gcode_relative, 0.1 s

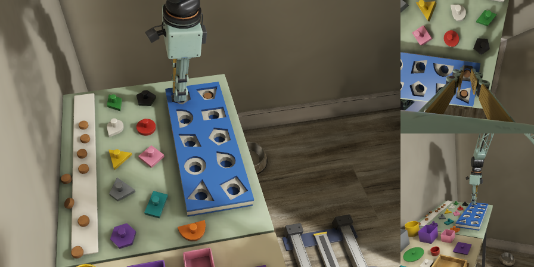R 553 -652 842, 7 0 -100, -1 -100 0, 23. Camera 639 133 1644, -11 -61 -79, -98 19 0

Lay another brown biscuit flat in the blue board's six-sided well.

G91 G1 X0.0 Y0.0 Z0.0 A0.0 B0.0 C0.0 S33.9
